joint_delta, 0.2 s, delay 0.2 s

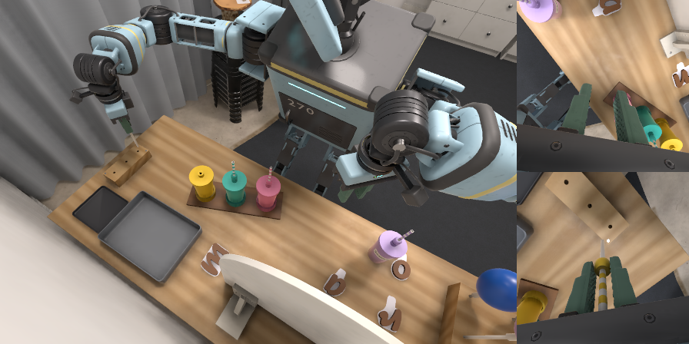R joints 113 77 -80 100 -90 98 -127, 457 -478 185, 0 -1 -100, -50 -86 1, 18. L joints 143 46 -85 116 119 -104 122, 389 196 342, 0 1 -100, 74 -67 -1, 28. Torso joints 416. Base. Camera 720 159 814, -47 -27 -84, -55 84 4

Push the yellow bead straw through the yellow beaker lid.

R587429510561563579644497 L501500501499501499500500
